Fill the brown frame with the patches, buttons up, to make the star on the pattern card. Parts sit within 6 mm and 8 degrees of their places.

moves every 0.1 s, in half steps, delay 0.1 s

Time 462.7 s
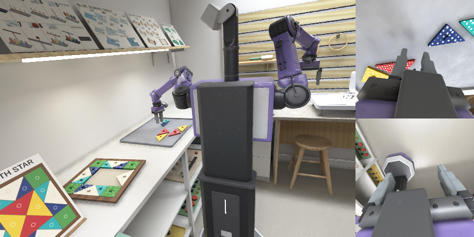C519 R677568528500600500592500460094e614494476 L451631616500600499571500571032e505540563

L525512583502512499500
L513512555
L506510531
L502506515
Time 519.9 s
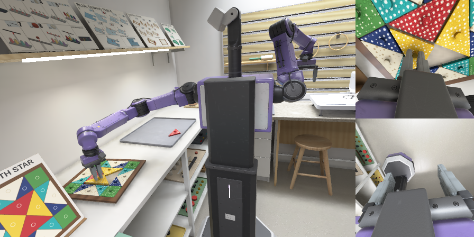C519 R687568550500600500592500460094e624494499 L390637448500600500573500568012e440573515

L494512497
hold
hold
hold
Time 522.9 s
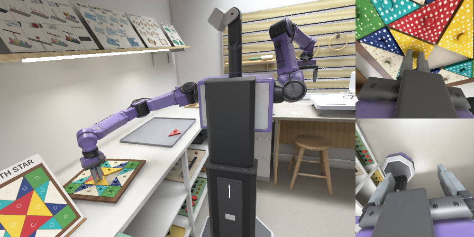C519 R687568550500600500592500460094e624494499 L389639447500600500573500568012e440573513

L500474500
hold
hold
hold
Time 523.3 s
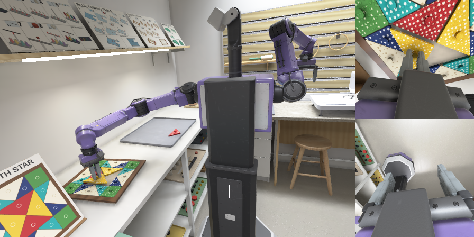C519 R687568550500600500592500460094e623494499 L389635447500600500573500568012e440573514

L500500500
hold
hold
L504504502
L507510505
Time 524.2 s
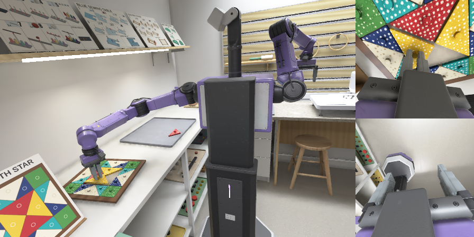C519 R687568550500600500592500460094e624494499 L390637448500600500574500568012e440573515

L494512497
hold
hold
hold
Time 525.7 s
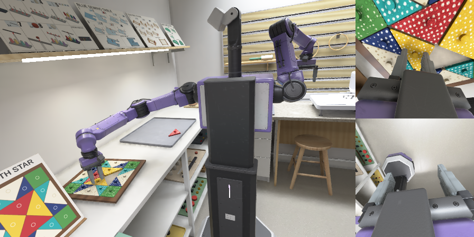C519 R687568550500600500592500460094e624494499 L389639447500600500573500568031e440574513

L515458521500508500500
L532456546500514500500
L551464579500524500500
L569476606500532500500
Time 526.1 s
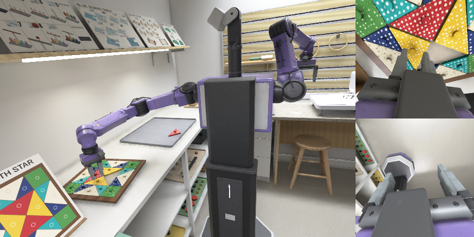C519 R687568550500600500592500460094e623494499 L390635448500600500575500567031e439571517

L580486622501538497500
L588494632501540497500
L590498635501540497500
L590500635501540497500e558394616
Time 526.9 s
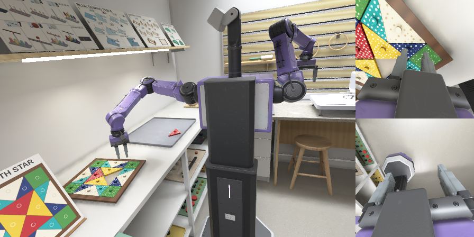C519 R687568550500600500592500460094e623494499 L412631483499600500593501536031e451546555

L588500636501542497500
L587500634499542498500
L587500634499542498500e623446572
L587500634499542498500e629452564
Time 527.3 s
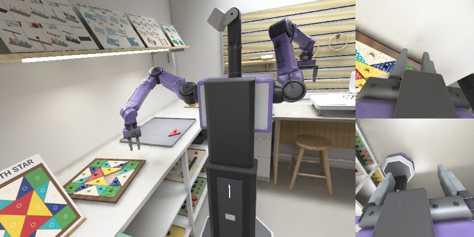C519 R687568550500600500592500460094e623494499 L426631506499600500599501512031e466534567

L589500633499542498500e638456554
L589500633501542497500e641462543
L590500631501540497500
L590500631501540497500
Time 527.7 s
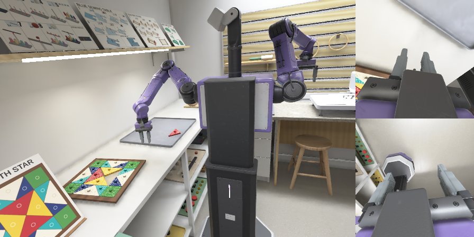C519 R687568550500600500592500460094e623494499 L439631526499600500600501491031e486527576

L592500630500540500500
L592500630500542500500e648472495
L594500630500542500500e646476485
L595500628502542499500e637482476
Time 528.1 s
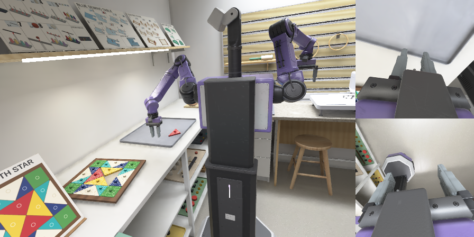C519 R687568550500600500592500460094e623494499 L453631546499600500595500470031e508522578

L597500627502540499500e627486468
L597500624502540499500e614490461
L592502615501536497500e599496463
L584506601501532497500e579500468
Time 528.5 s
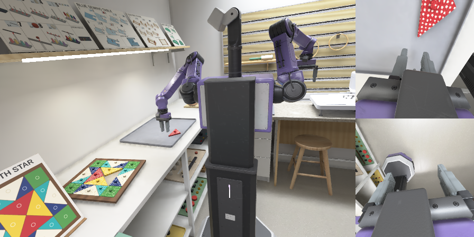C519 R687568550500600500592500460094e623494499 L467631564499600500587500451031e529520575

L567510579501524497500e555504480
L548512558502518499500
L530512536502512499500
L517510520
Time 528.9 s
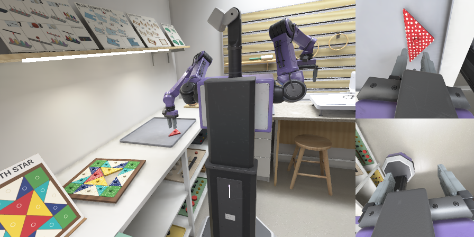C519 R687568550500600500592500460094e623494499 L477632577500600499579500439031e539520571

L508506509
hold
hold
hold
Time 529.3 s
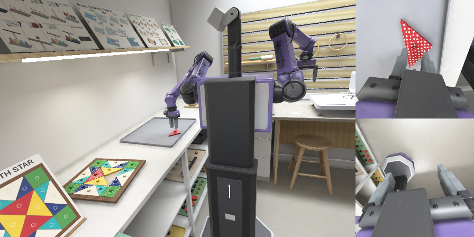C519 R687568550500600500592500460094e624494499 L480633580500600500577500436031e540521570

L500516500
L498532501
L498542501
L498540501
L500530500
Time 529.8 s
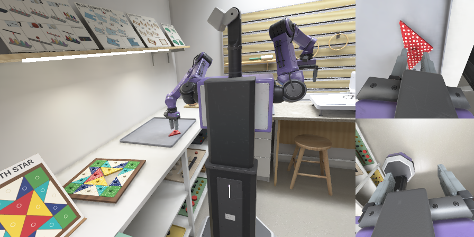C519 R687568550500600500592500460094e624494499 L480637580500600500577500436031e538522572

L500520500
hold
L500506500500500500468
hold
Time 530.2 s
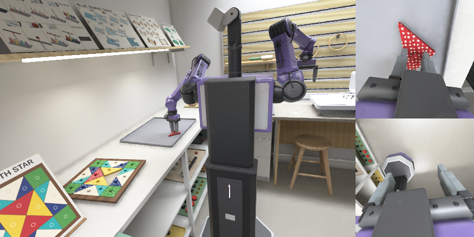C519 R687568550500600500592500460094e624494499 L480641580500600500577500436031e537524575

hold
hold
L500498500
L500486500e512496493
L499470498500498500500
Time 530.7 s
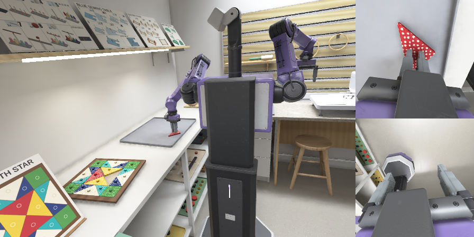C519 R687568550500600500592500460094e624494499 L480641580500600500577500436012e537524575

L491448489500492500500
L479436475500480500500
L455440447500460500500e482468485
L430454420500438500500e455476503
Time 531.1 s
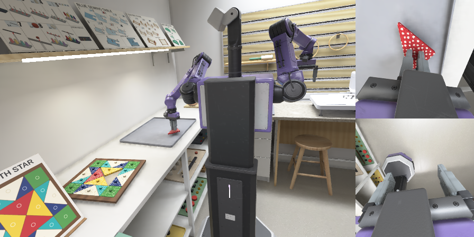C519 R687568550500600500592500460094e624494499 L479635579500600500579500439012e538521572

L413474398500422500500e426488520
L406488386498414501500e403496528
L406496379498410501500e388502530
L409498375498406501500e377506527
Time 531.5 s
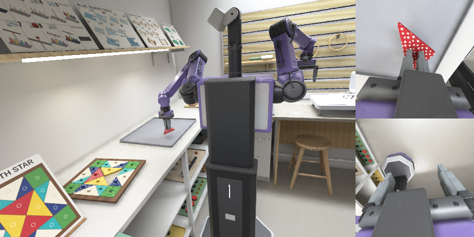C519 R687568550500600500592500460094e624494499 L468629567500600501595500469012e529518573

L411500371498404501500e369512521
L413500370498402501500e364516512
L416500371498402501500e363520503
L419500369498402501500e362524493
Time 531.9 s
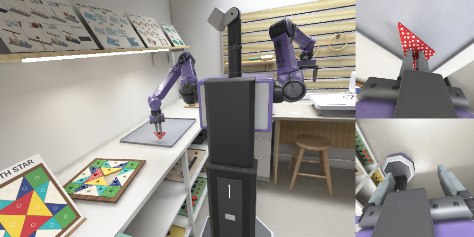C519 R687568550500600500592500460094e624494499 L454629548501600501598499518012e510519577

L422500370498402501500e363528483
L425500368498402501500e365532474
L428500368498402501500e369534465
L430500367498402501500e373538456
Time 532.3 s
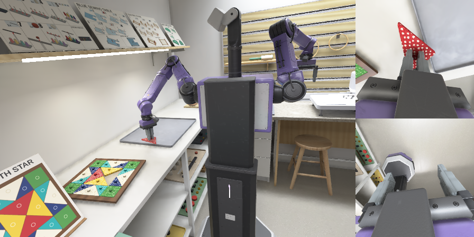C519 R687568550500600500592500460094e624494499 L442629529501600501577499563012e489523575

L431500369498402501500e379542448
L433500368498402501500e385546442
L434500370498402501500e392552438
L435500369498402501500
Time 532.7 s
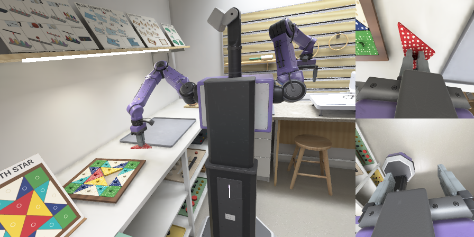C519 R687568550500600500592500460094e624494499 L432629509501600501536499593012e470528568

L436500370498402501500
L436500370498402501500
L435500371498402501500
L434500370498402501500
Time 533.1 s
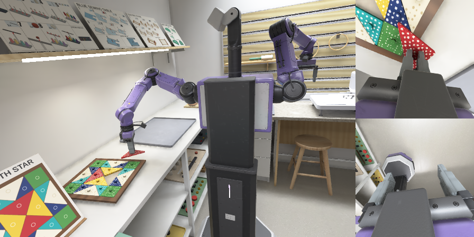C519 R687568550500600500592500460094e624494499 L422629490501600500485500599012e455537557

L432502371498402501500
L431504373498404501500
L434510383499412503500
L442516397499422503500e466604406
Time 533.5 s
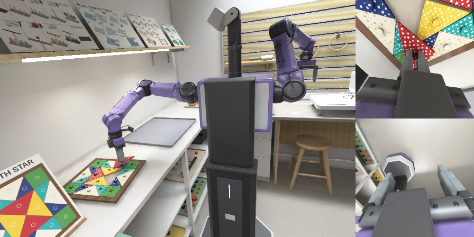C519 R687568550500600500592500460094e624494499 L412629471501600500438500579012e444552544

L457522426499444503500e480570426
L472526452499462503500
L485524474
hold
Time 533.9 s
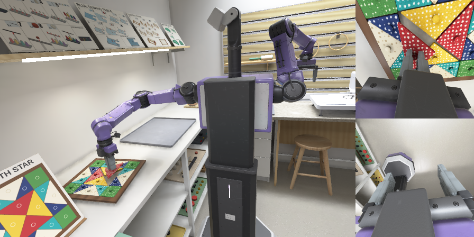C519 R687568550500600500592500460094e624494499 L404632457501600500415501553012e440566532

L496510498
hold
hold
hold
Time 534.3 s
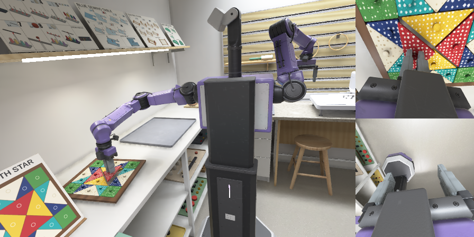C519 R687568550500600500592500460094e624494499 L403634456500600500413500550012e440567530

L500500500
hold
L500502500
L499510498
L499520498
L499526498
L500528500
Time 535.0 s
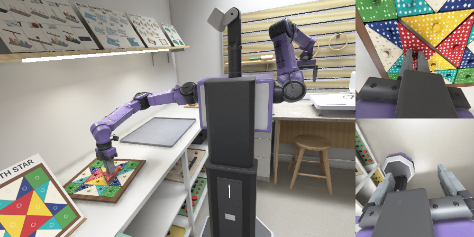C519 R687568550500600500592500460094e623494499 L403636456500600500413500550012e440567530

L500524500
L500520500
hold
hold
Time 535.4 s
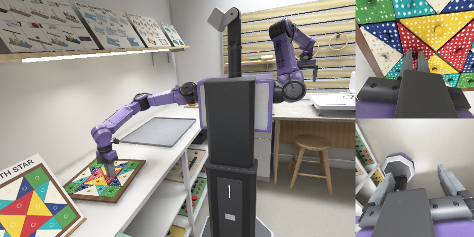C519 R687568550500600500592500460094e624494499 L403639456500600500413500550012e440568529

hold
hold
L500502500500500500520
hold
hold
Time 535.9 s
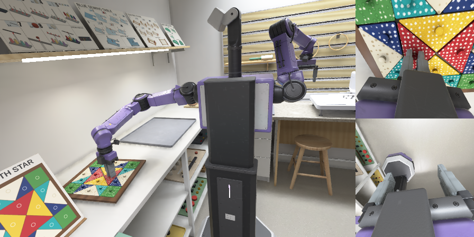C519 R687568550500600500592500460094e624494499 L403640456500600500413500550012e440568529

hold
L500492500
L500480500
L500460500
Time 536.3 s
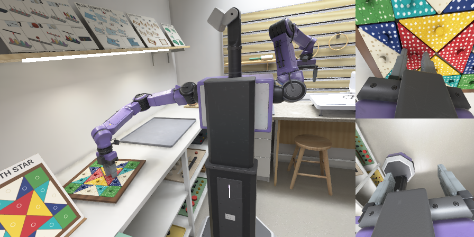C519 R687568550500600500592500460094e624494499 L403640456500600500413500550032e440568529

L500438500
L499416503
L499394505
L495380512
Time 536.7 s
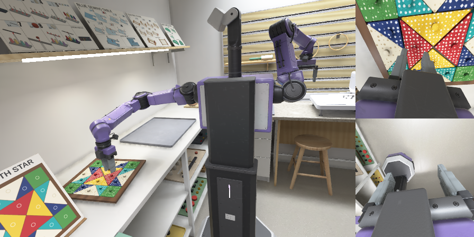C519 R687568550500600500592500460094e623494499 L403631456500600500413500550032e440566530

L491374521
L485386534
L476412551
L473440557
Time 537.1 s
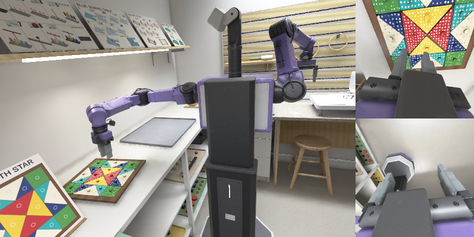C519 R687568550500600500592500460094e623494499 L402615458500600500413500550032e440562533

L477464555
L483478542
L490488527
hold
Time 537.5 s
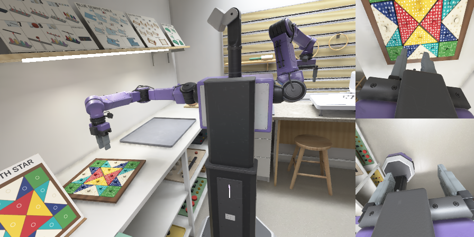C519 R687568550500600500592500460094e623494499 L398607467500600500413500550032e442559538

hold
hold
L498500501
hold
hold
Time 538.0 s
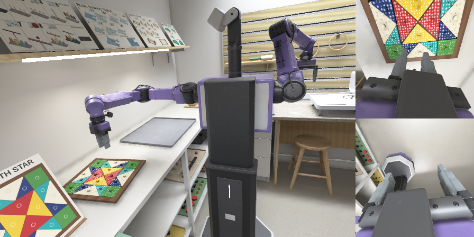C519 R687568550500600500592500460094e624494499 L398606468500600500413500550032e442558539

hold
hold
hold
hold
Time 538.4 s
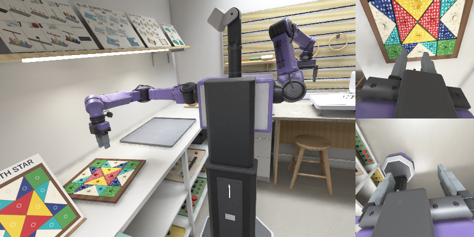C519 R687568550500600500592500460094e624494499 L397606468500600500413500550032e442558539

hold
hold
hold
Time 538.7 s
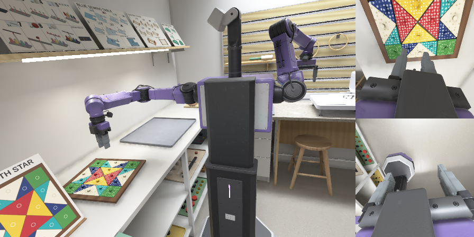C519 R687568550500600500592500460094e624494499 L397606468500600500413500550032e442558539

hold
hold
hold
hold
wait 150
done
